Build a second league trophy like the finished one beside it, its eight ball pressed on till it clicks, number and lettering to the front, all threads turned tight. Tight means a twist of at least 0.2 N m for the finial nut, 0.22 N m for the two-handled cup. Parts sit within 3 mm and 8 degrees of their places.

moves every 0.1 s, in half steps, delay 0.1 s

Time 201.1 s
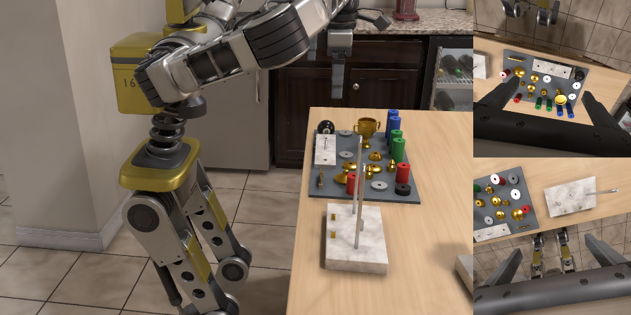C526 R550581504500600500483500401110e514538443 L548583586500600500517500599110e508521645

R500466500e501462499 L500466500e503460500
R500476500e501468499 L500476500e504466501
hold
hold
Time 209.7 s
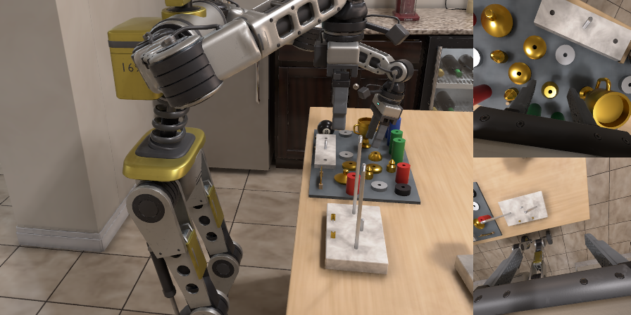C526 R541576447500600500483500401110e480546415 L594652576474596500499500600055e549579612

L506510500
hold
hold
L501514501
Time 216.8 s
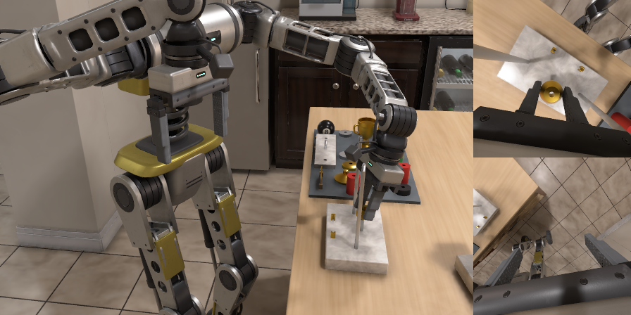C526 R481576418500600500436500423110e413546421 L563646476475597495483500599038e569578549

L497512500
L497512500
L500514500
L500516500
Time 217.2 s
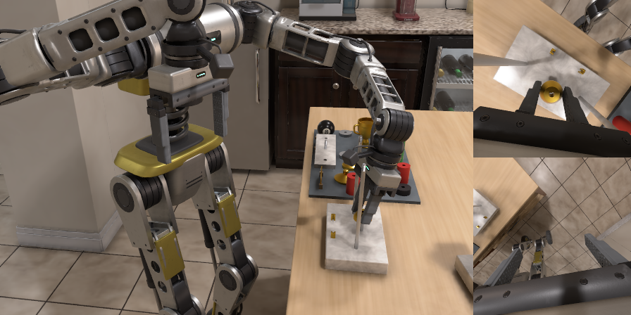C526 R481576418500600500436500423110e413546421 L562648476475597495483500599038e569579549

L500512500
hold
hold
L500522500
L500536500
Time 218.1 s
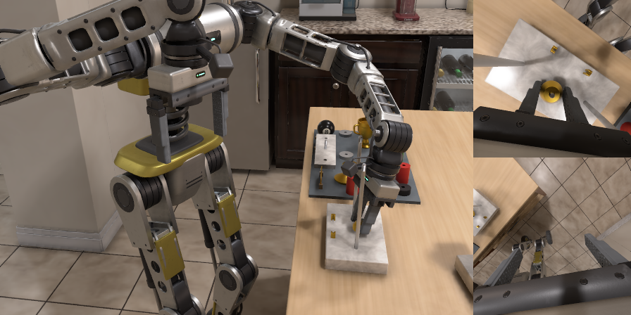C526 R481576418500600500436500423110e413546421 L562655476475597495483500598038e567583547

L501530501
hold
hold
L501530501
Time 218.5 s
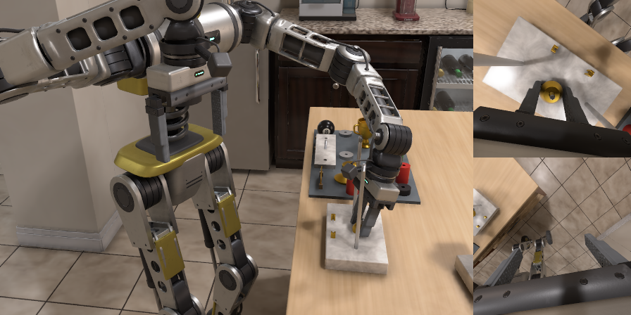C526 R480576418500600500436500423110e413546421 L562656476475597495482500598038e567583547

L501526501
L501514501
L501502501
L501498501
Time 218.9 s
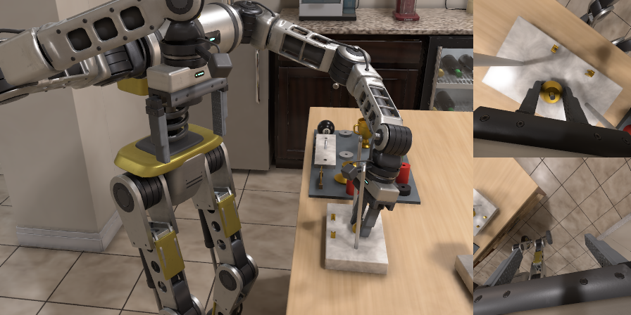C526 R481576418500600500436500423110e413546421 L562656476475597495482500598038e567583548

L501498501500500500513
hold
hold
hold
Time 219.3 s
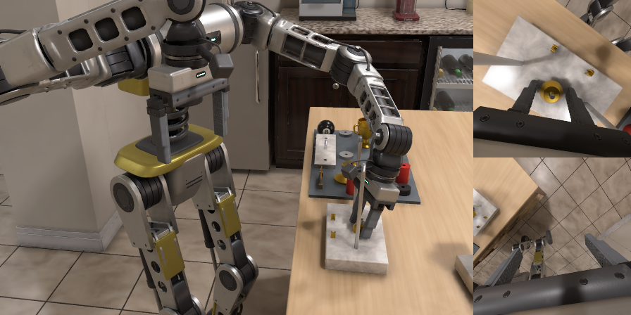C526 R481576418500600500436500423110e413546421 L562656476475597495482500598051e567583548

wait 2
L509492502
L519486503
L527480503
L531476507500498500500
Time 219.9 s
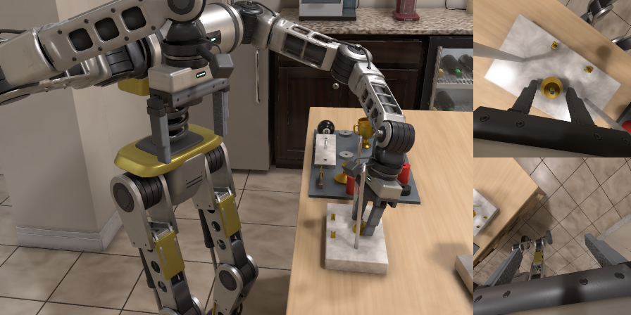C526 R481576418500600500436500423110e413546421 L565654477475597495483500598051e568582548

L543468524500488500500
L554460542500478503522
L552458559499470504500
L543460572499464504500
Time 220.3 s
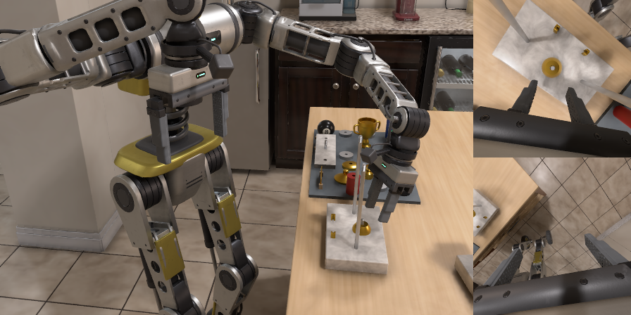C526 R481576418500600500436500423110e413546421 L575646483475596492472500596069e572578558

L532464584499462504500
L522470591499464501500
L511478597500466500500
L502484602501466499500
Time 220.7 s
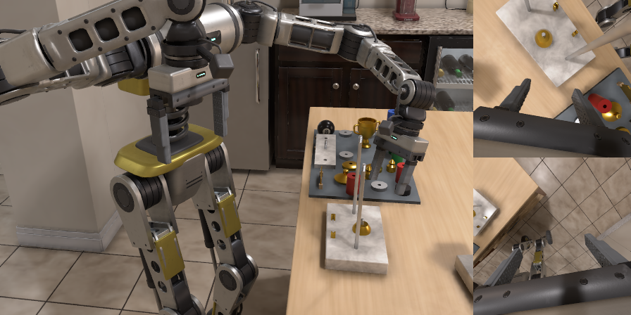C526 R481576418500600500436500423110e413546421 L581639501477596484447501585073e576574582

L497488603504466498500
L496492605504466498500
L495494606504468498500
L492494607506468497500
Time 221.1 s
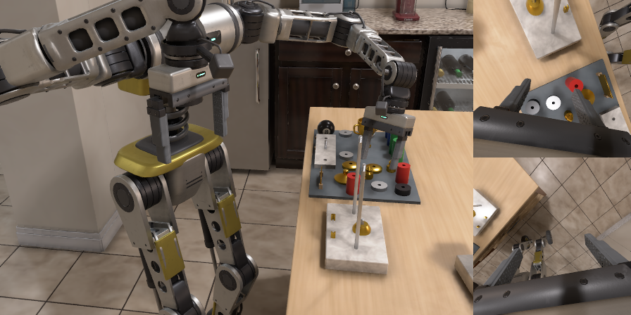C526 R481576418500600500436500423110e413546421 L581636524483597481427501568073e571570606

L492494607506468497500
L492496607506468497500
L492496607506466497500
L492496607507466498500
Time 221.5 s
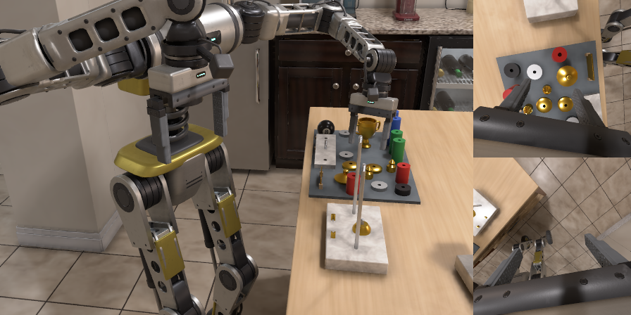C526 R481576418500600500436500423110e413546421 L579635547490598481413501549073e559564626

L490494605507468498500
L490494605507468498500
L488496608507468498500e420474557
L486498607507466498500
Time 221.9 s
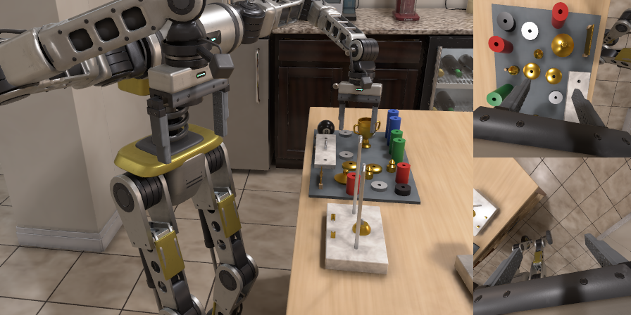C526 R481576418500600500436500423110e413546421 L577634570496599484403501526073e543557640

L482500606508466500500
L479504606510466501500
L478512604510466501500
L478522604510464501500e434478518
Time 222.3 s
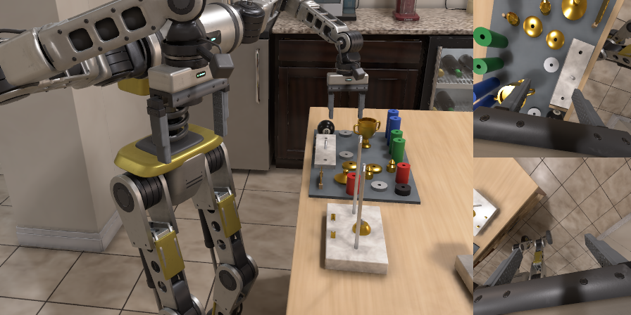C526 R481576418500600500436500423110e413546421 L574634592500599489400500500073e526551647

L477532601513464501500e448484512
L480538596511466502500e464486507
L480536584510470504500e475488504
L482532567509476502500e485494502
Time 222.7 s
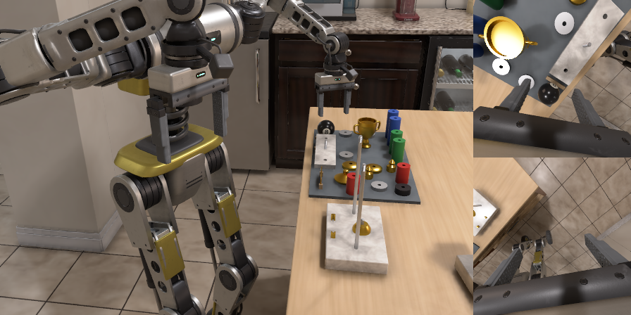C526 R481576418500600500436500423110e413546421 L569641614501600497403500474073e517548649

L489518539506486500500
L496506513
hold
hold
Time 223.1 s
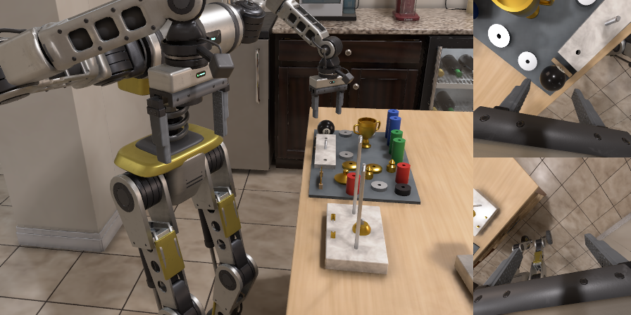C526 R481576418500600500436500423110e413545421 L567645621501600500406501466073e516547649

L500526497
L500552494500500503500
L501562496
L501554499
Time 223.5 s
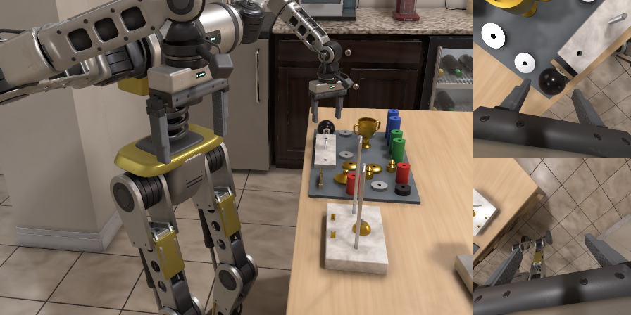C526 R481576418500600500436500423110e413545421 L567652620499600500406500466073e522550648

L499534501
L499514501
hold
hold
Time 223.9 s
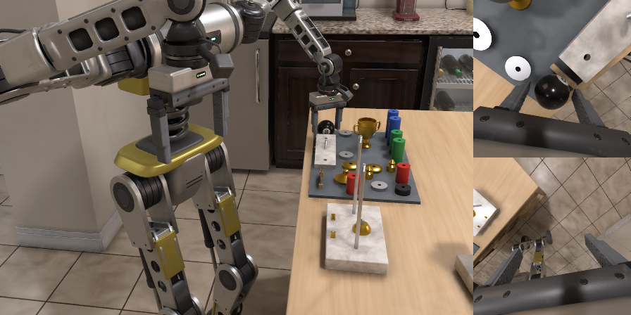C526 R481576418500600500436500423110e413545421 L567658620499600500406500466073e525551647

L500500500500500500491
hold
hold
hold
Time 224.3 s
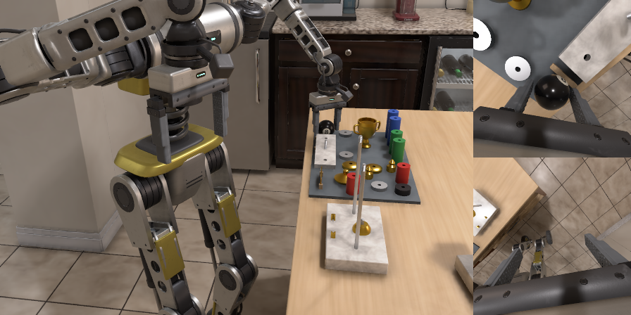C526 R481576418500600500436500423110e413545421 L567658620499600500406500466064e525551647

L501500499500500500482
hold
hold
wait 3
L500486500e485500505
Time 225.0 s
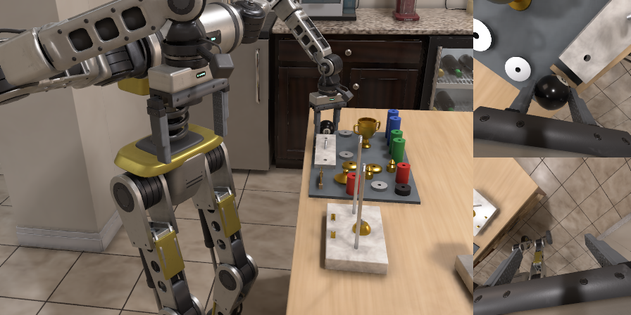C526 R481576418500600500436500423110e413545421 L567658620499600501406500466055e525551647

L500470497499502499500
L505448477496514499500
L514432453493526499500
L517428429491532498500
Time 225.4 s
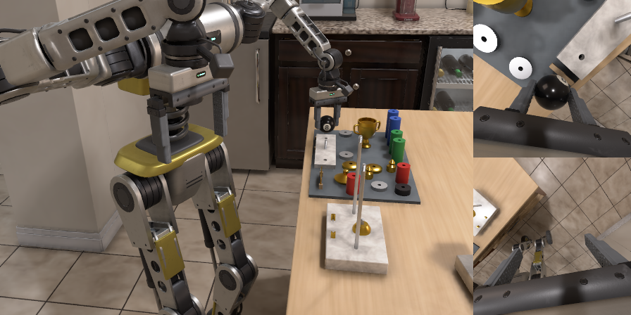C526 R481576418500600500436500423110e413545421 L568650617500600498404500473055e521549648

L518434416490536499500e506506500
L518444403490538499500e525516496
L520454396487538499500e546520488
L519468390489536500500e563524482
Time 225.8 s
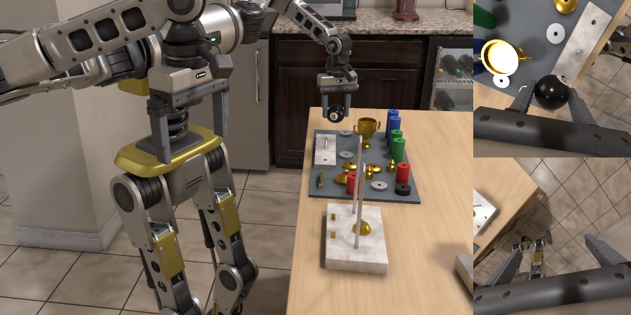C526 R481576418500600500436500423110e413545421 L572637598500600491400500499055e526552647

L518480389492536500500
L511486388493536502500
L504488387494534500500
L494488388497532500500
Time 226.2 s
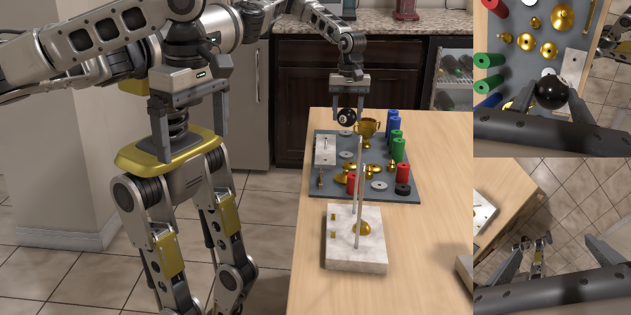C526 R481576418500600500436500423110e413546421 L574632574496599486403500526055e543558639

L485488389500532500500
L478486391500532500500
L471486392500530500500
L463484395501528499500e570520412
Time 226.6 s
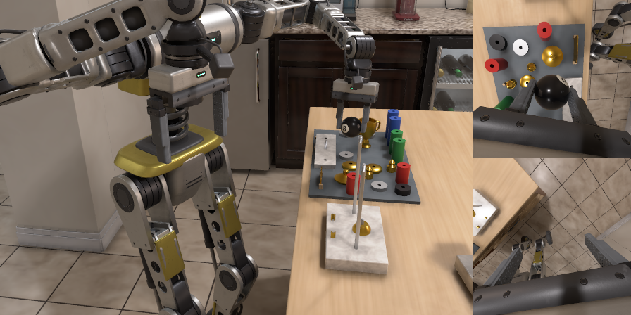C526 R481576418500600500436500423110e413546421 L571629550492599487412500548055e560564624

L456484397503528497500e565514402
L449482402503528497500
L446482405503528497500
L446480405504528496500
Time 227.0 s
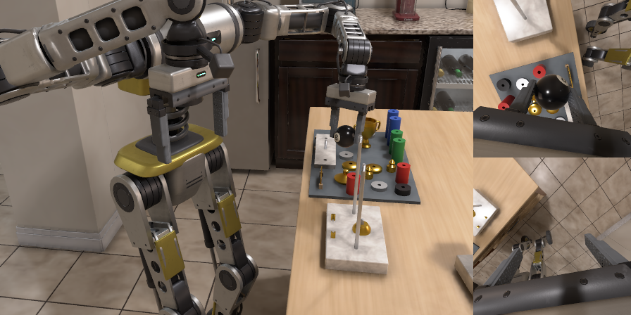C526 R481576418500600500436500423110e413546421 L561626529492599491424500565055e572567602

L445480403504528496500
L450482400504526496500
L460484398501526496500e507492371
L483486395501526496500
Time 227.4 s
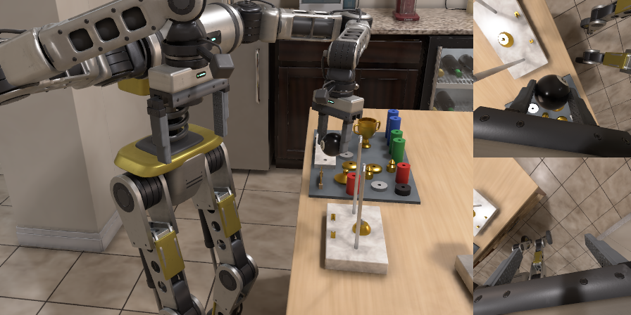C526 R481576418500600500436500423110e413546421 L550622508494600496439500579055e577567575

L505490394501526496500
L531496398501526496500
L553502404501524496500
L567514418501524496500
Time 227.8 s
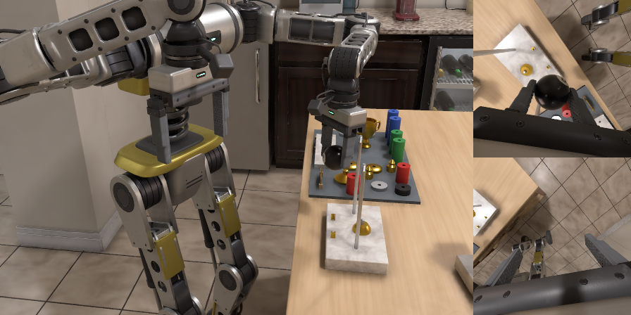C526 R481576418500600500436500423110e413546421 L552621486497600499455500589055e573566554

L572530436501524496500
L564554469498520496500
L549574496498516496500
L535582515500512497500
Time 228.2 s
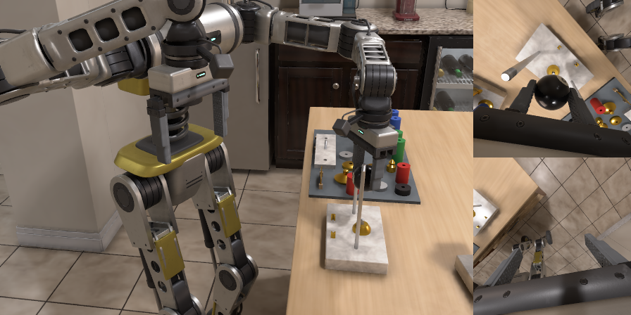C526 R481576418500600500436500423110e413546421 L565629474499600500470500595055e570570547

L522574520500508497500
L511546515500504497500
hold
hold
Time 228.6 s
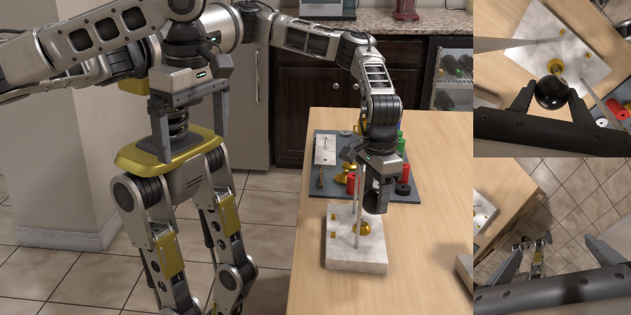C526 R481576418500600500436500423110e413546421 L569641477501600500475500597055e570574549

hold
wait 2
L489502498
L479504497501500501500
L476506497
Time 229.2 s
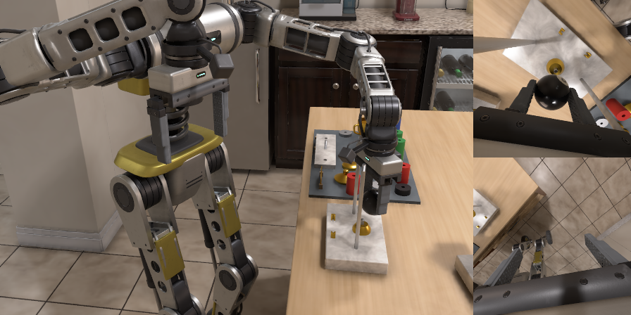C526 R481576418500600500436500423110e413546421 L568642477501600500475500597055e570575548

L481506497
L487508496
L491508498
L494510500
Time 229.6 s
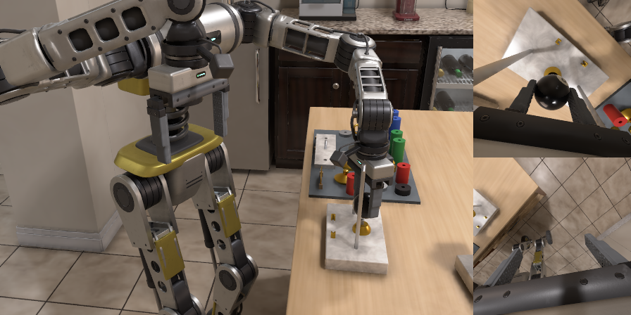C526 R481576418500600500436500423110e413546421 L564643476501600501475500597055e569576547

L497512500
L499512499
L500512500
hold
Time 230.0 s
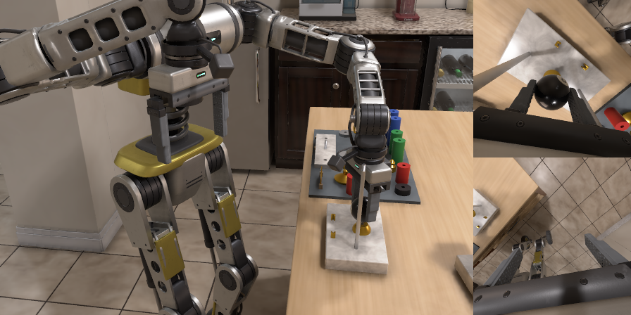C526 R481576418500600500436500423110e413546421 L564646476501600501475499597055e568577547

hold
hold
L500512500
L500524500
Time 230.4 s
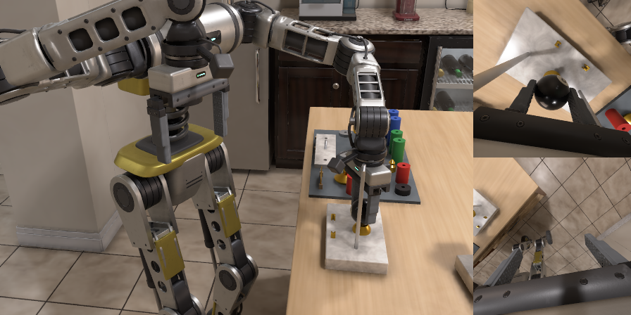C526 R481576418500600500436500423110e413546421 L564647476500600501475500597055e568578547

L500530500
L501538501
L501542501
hold
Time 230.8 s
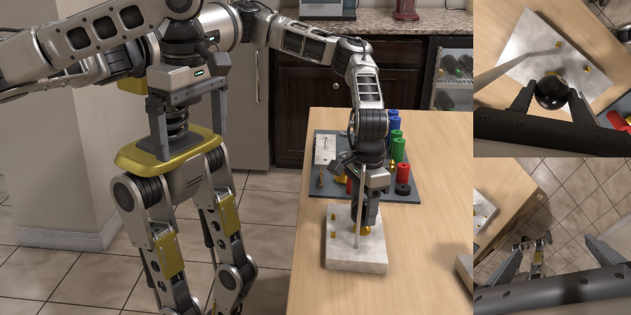C526 R480576418500600500436500423110e413545421 L563648476501600500475500597055e568578546

hold
L501520501
L501504501
L503498500
L503494500
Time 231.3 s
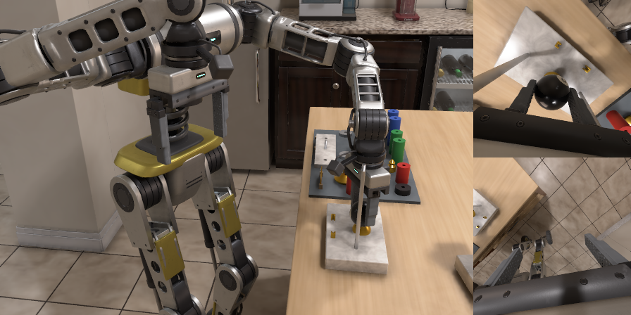C526 R481576418500600500436500423110e413546421 L563648476501600500475500597055e568578547

hold
hold
L503494500500500500513
hold
